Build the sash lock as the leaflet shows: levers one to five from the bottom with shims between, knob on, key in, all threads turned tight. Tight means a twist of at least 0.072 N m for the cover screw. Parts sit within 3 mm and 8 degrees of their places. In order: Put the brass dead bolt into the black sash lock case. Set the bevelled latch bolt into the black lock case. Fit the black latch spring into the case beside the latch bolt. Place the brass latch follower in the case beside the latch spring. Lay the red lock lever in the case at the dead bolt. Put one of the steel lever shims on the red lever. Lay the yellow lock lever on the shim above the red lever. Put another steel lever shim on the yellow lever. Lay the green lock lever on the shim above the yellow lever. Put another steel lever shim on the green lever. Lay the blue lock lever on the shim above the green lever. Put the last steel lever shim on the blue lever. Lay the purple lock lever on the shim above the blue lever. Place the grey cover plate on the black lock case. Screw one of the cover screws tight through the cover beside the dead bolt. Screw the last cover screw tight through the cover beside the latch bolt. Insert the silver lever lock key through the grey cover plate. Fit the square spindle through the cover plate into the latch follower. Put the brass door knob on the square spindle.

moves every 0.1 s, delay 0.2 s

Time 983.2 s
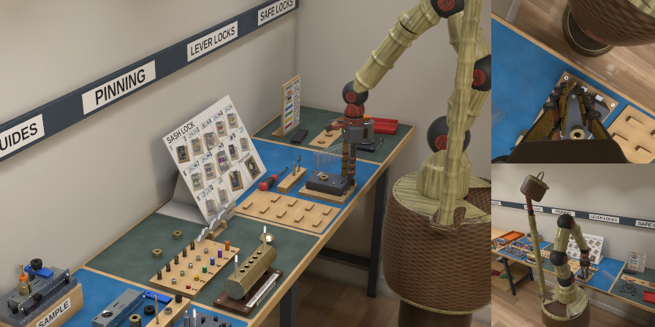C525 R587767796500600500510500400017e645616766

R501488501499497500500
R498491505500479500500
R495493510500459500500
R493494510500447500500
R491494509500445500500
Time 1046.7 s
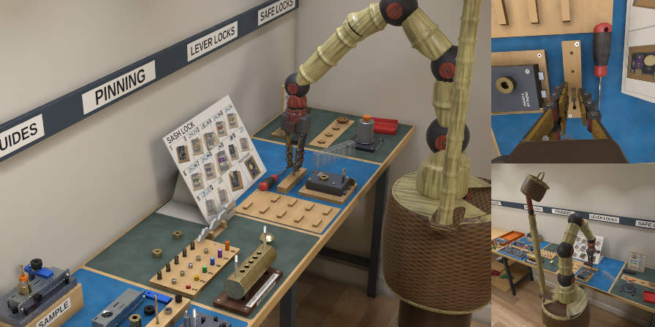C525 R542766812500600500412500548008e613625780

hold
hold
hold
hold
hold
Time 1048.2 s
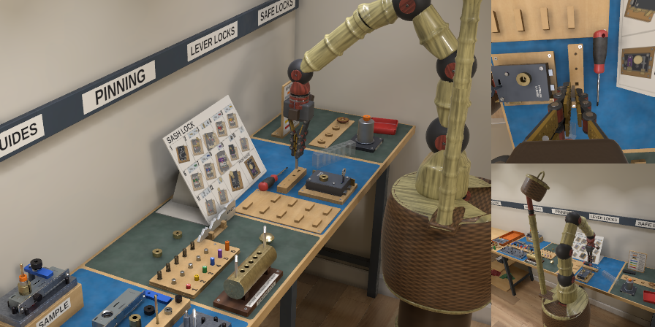C525 R547752807499600500412499548006e627618773

R535490470
R526499478
R515510488
R506514495
R502510499
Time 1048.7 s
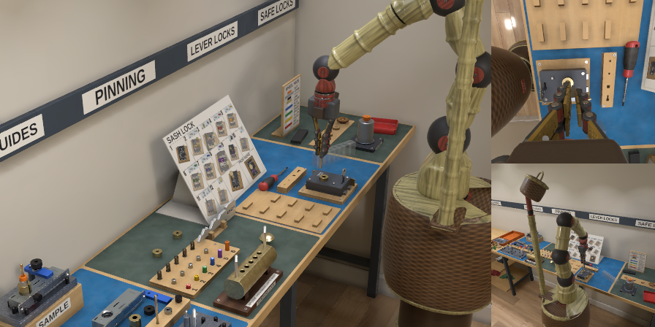C525 R564747792500600501412499547006e643615765

R502503500
hold
hold
hold
hold
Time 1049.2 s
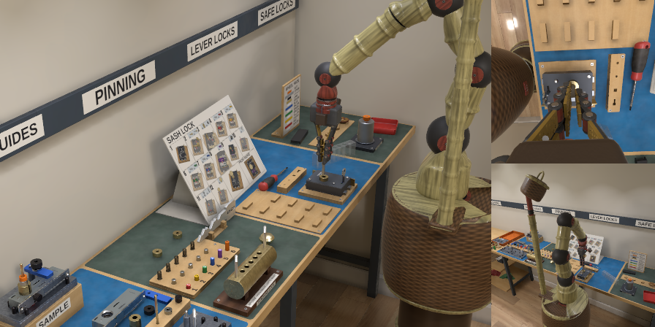C525 R564750791500600500412500547006e642615766

R502503501
R504507502499500500500
R504509502
R502508501
R501510500
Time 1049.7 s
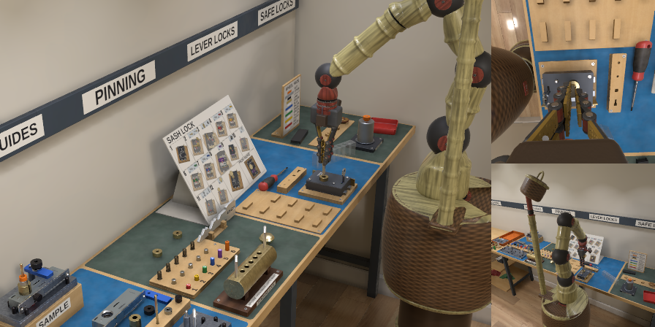C525 R565753792501600499412501547006e640616767

R501511500
R502507500
hold
hold
hold
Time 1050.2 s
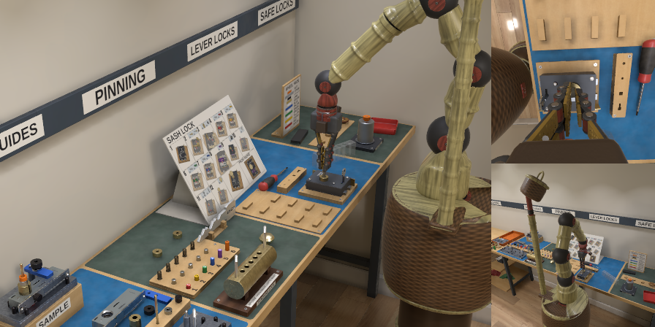C525 R565758791501600499412501547006e637617767

hold
hold
R501504501
R501510501
R501513500
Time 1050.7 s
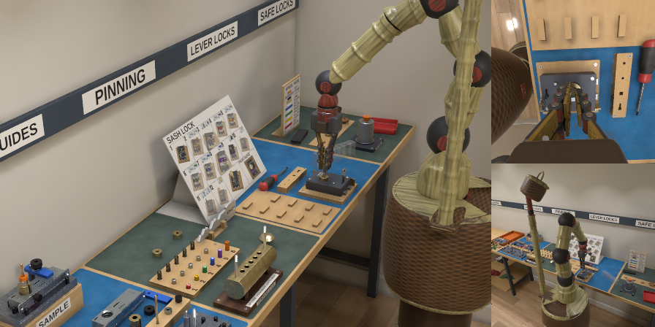C525 R565758791500600500412501547006e637617768

R501511500
R502506500
hold
hold
R502501501500501500511
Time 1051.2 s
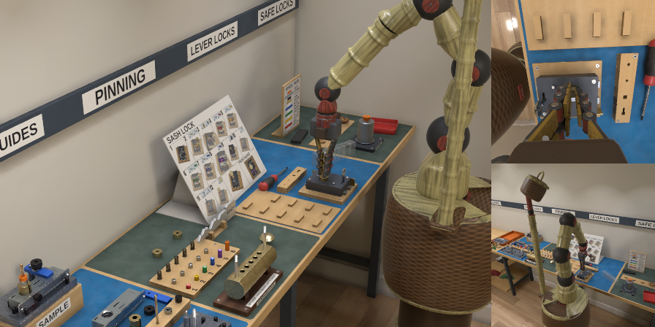C525 R565763791500600500412500547006e634618769

hold
hold
hold
R501498500
hold
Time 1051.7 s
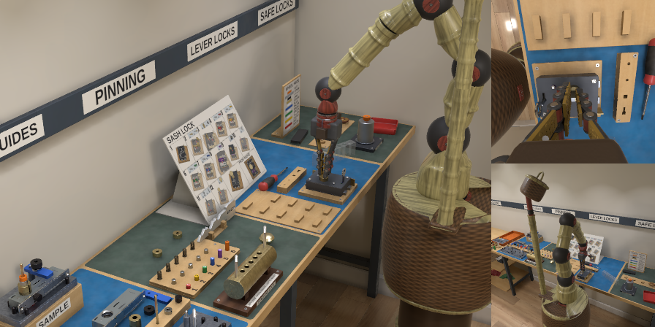C525 R565764792500600499412501548018e633618769

R501492500
R502482500
R501475501
R501475501
R496476491500497500504
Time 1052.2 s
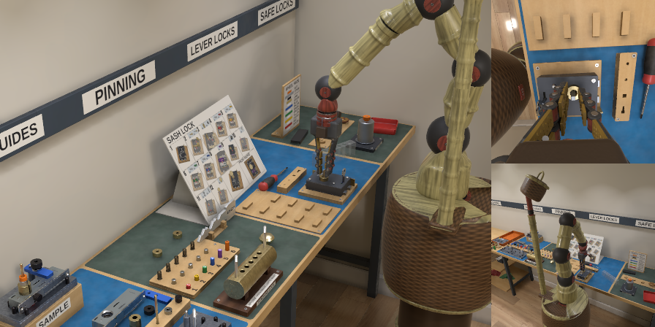C525 R565759791500600500412500548018e638616767

R486472475500493499500
R477475458500490499511
R471487448499487500500
R469498443499485500516
R468502442499484500500
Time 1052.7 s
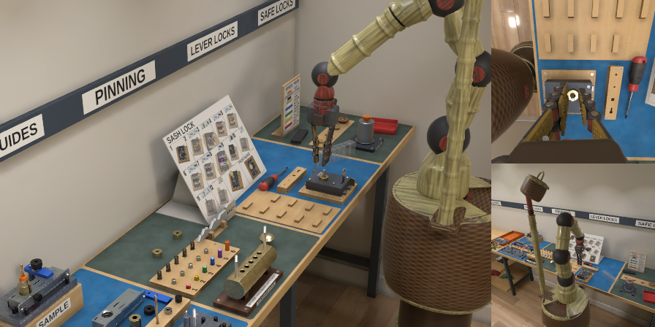C525 R556747777501600501407501536025e639615764

R468502441499483501508
R469502442498483501500
R469502442498484501509
R469502442498484501500
R468502441498484501509
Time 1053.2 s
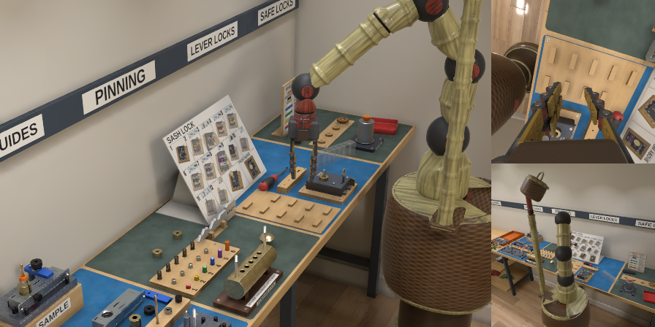C525 R539748748501600501400501508045e624618758

R468502442499484501500
R468502442499484501509
R469503442498484501500
R473511449498486500505
R479523461499490501500
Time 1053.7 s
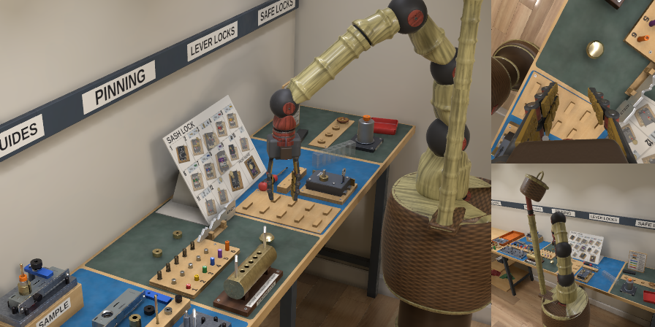C525 R524750721501600501401501483060e607625746

R488529476499495501500
R495526489
R500517497
hold
hold
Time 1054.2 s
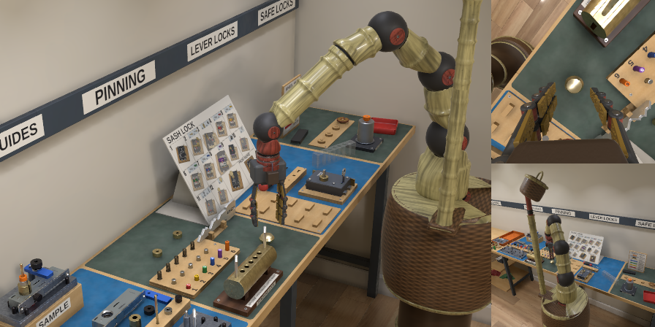C525 R516761707501600500404501471062e597633739

hold
hold
R500508501
R499516502500499500500
R500521502
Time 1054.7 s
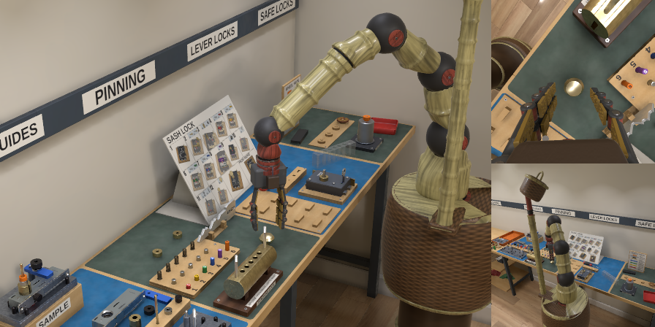C525 R516763707500600500404500471062e596633739

R500519501
R501514501
R501510501
hold
R502501500
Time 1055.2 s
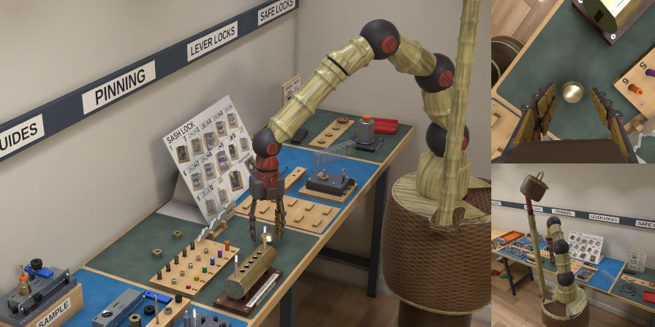C525 R515772707501600500404500470062e592637737

hold
R502498500500500500473
hold
hold
hold
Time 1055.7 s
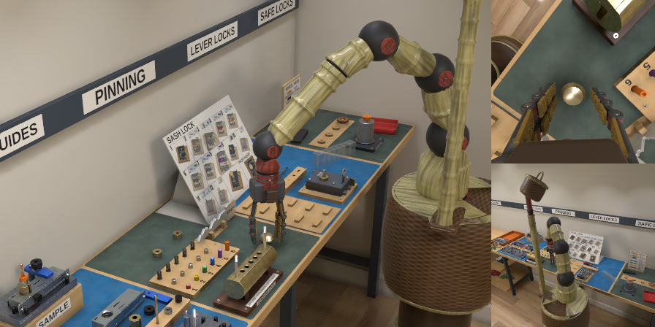C525 R515773707501600500404500470062e592638737

hold
hold
hold
hold
hold
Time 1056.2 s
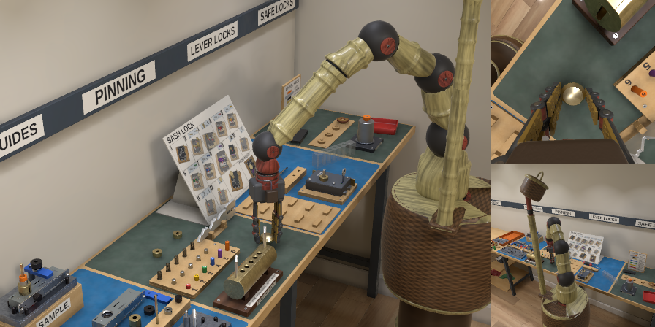C525 R515773707501600500404500470042e592638737

R501498501500500500491
hold
hold
hold
hold
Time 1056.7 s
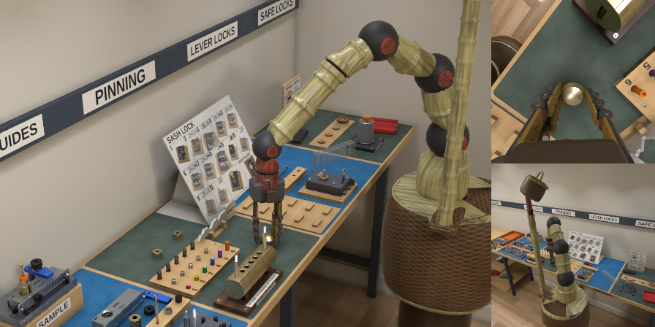C525 R515773707501600500404501470042e592638737

hold
R502488501
R502476502500501501500
R504461506500504501500
R509453512500506500500
R515454525500509500500
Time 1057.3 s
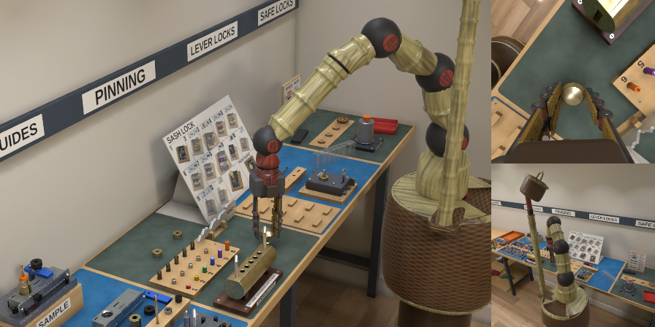C525 R516766708500600500404500473042e596634739

R522461538500512499500
R529475548500514499500
R531485552501514499500
R532494554501513499500
R532496555501513499500
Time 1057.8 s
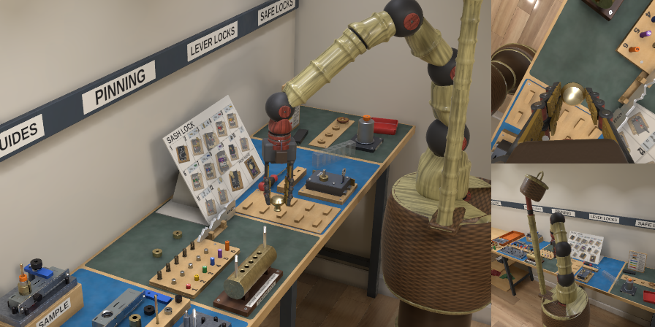C525 R527750727500600499400500493042e612622750

R532496555501514499500
R532496555501514500500
R533496555501513500500
R534496556501513499500
R533496556502513499500
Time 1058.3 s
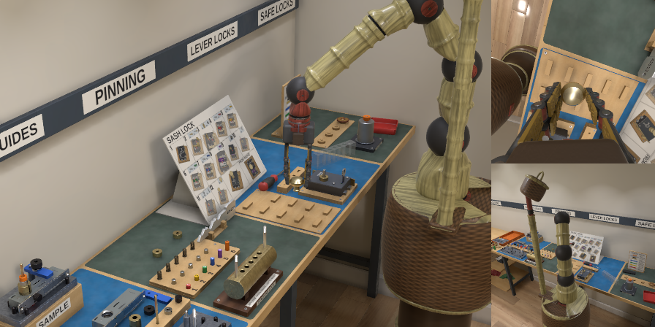C525 R544748757500600499402500518042e628617760

R532497555502514499500
R531497555501514499500
R531496554501513499500
R528497548501511499500
R523499538502509500500
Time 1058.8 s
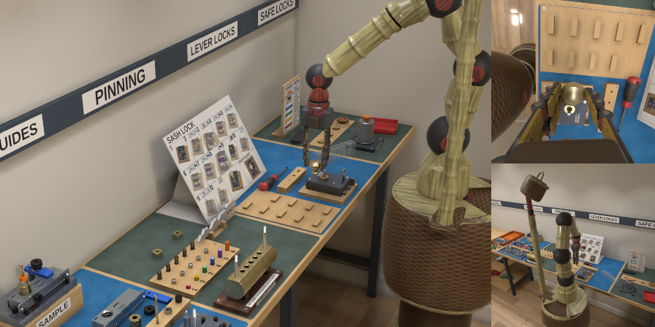C525 R560747785500600499409501541042e641615765

R515506524502506500500
R507511512
R503509504501501499500
hold
hold
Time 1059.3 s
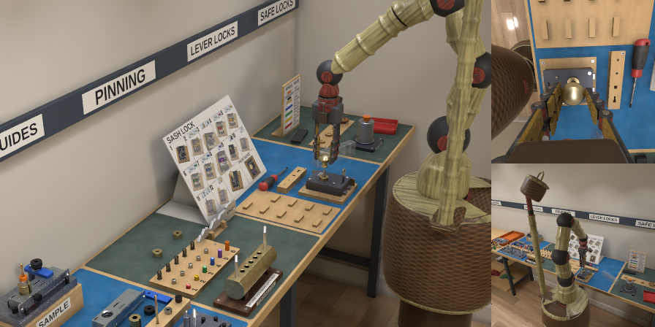C525 R565751793501600500412500547042e642615766

hold
R501502500499500501500
R500505500
R501507500499500500500
R501505501
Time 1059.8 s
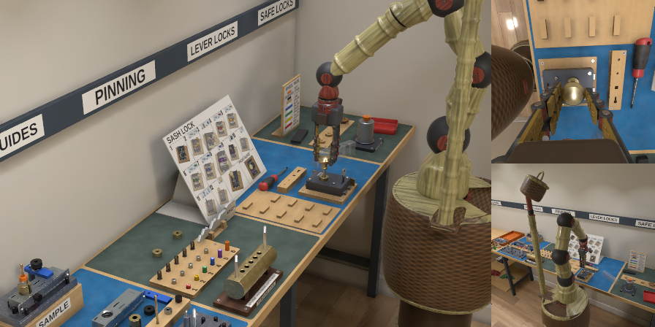C525 R565752793500600500412500547042e641615766

hold
hold
hold
R501504500
R501509500
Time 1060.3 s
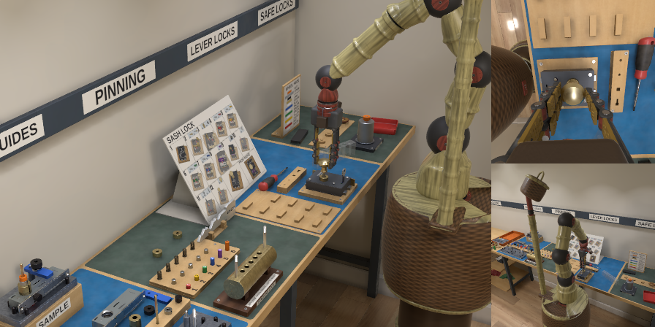C525 R565754793501600499412501547042e640616767

R501512500
R501510500
R502505500
hold
hold
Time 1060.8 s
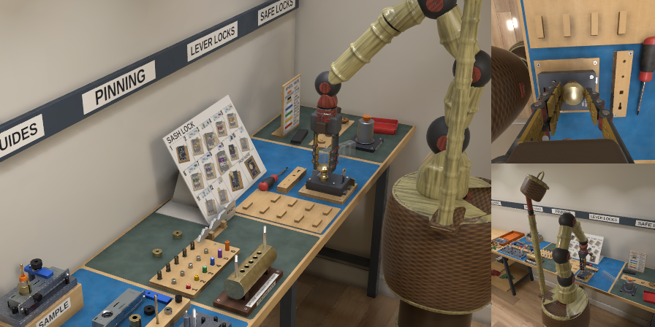C525 R565759793500600499412500547042e636617768

hold
R502501500500500500514
hold
hold
hold
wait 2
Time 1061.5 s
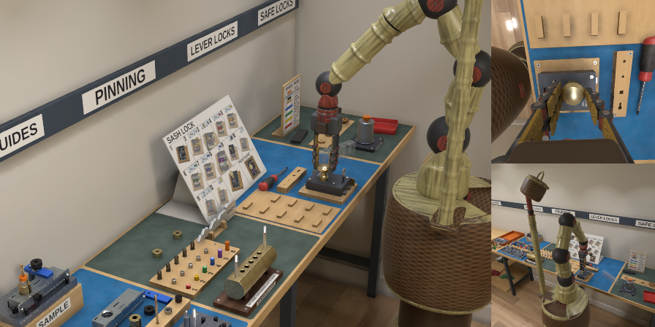C525 R565759793500600499412501547046e636617768

hold
R501498501
R501494501500500500503
R501486501
R501474500500500500516
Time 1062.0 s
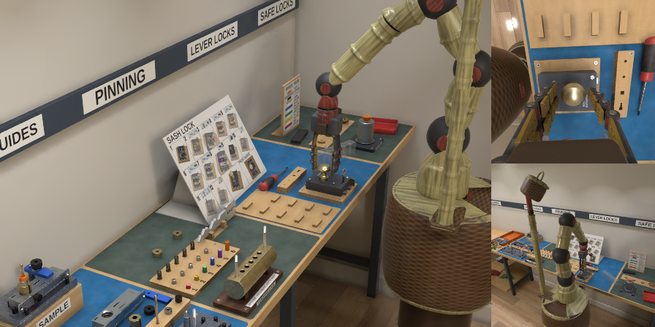C525 R565759793501600499412501547056e636617768

R502464500
R502459500500500500526
R502457501
R501462501500500500517
R501471501
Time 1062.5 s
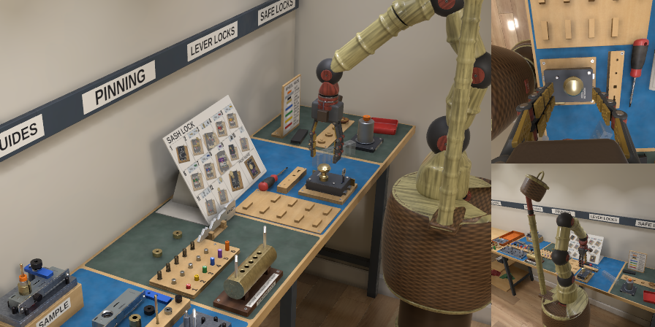C525 R565744793500600500412500547078e647614764

R501483500
R501492500
hold
R501499501
hold
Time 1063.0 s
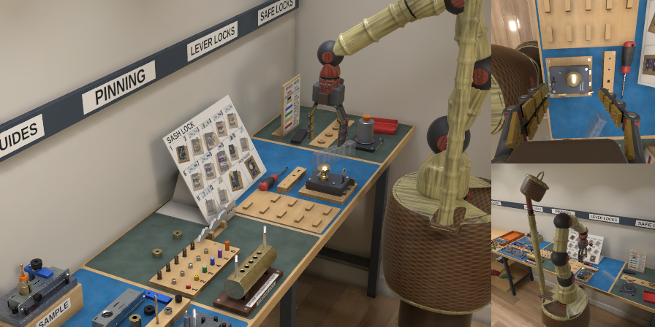C525 R565734793500600500412500547090e651613763

hold
hold
hold
hold
hold
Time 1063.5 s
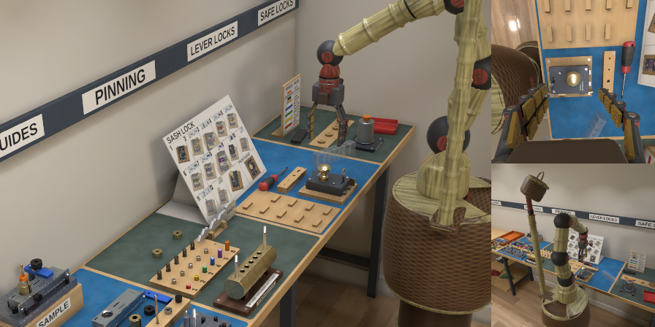C525 R565734793500600500412500547090e651613763

hold
hold
hold
hold
hold
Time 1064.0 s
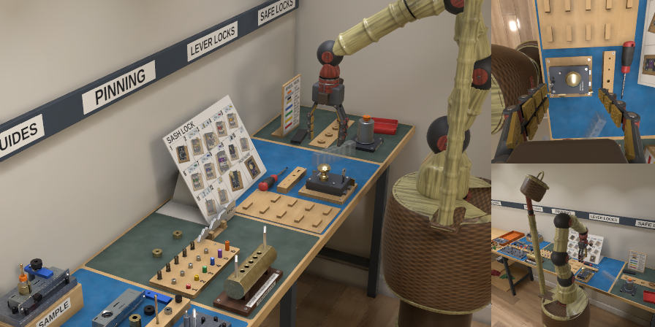C525 R565734793500600500412500547090e651613763

done
